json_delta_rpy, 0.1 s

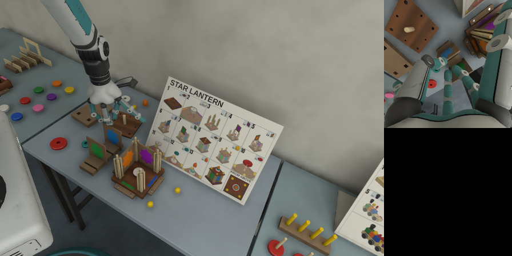R 423 274 145, 5 -12 -99, -90 -43 1, 16, tips 0 -16 147, 111 -36 131, 10 13 146, -10 13 146, -112 -36 130. Base. Camera 214 -346 755, 50 51 -70, 80 -59 13

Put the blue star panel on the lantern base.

{"arm": {"position": {"x": 0.2, "y": -0.5, "z": -0.1}, "rotation": {"roll": 0.1, "pitch": -0.1, "yaw": 0.2}, "grip": 0.11}}
